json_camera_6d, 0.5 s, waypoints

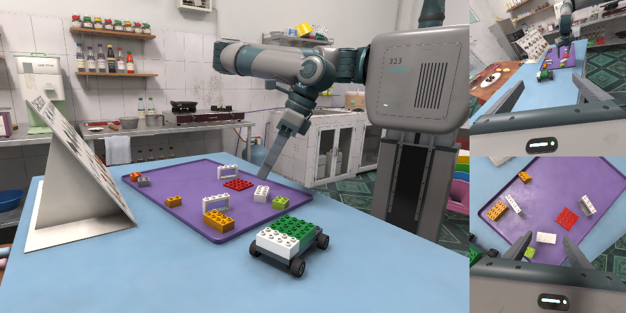R 78 32 711, -41 85 32, 23 -24 94, 82. L 446 -51 318, -83 21 52, 52 -5 85, 128. Base. Camera 1135, 1 -97 -26
{"right": {"position": [0.078, 0.032, 0.711], "rotation": [-0.879, -0.466, 0.100, 0.234, -0.241, 0.942], "gripper": 0.082}, "left": {"position": [0.446, -0.051, 0.318], "rotation": [-0.203, -0.977, 0.071, 0.522, -0.046, 0.851], "gripper": 0.128}, "base": [0.000, 0.000, 0.000]}

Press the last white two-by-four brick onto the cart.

{"right": {"position": [0.076, 0.055, 0.718], "rotation": [-0.880, -0.465, 0.099, 0.235, -0.244, 0.941], "gripper": 0.082}, "left": {"position": [0.446, -0.051, 0.318], "rotation": [-0.203, -0.976, 0.073, 0.522, -0.045, 0.852], "gripper": 0.128}, "base": [0.000, 0.000, 0.000]}
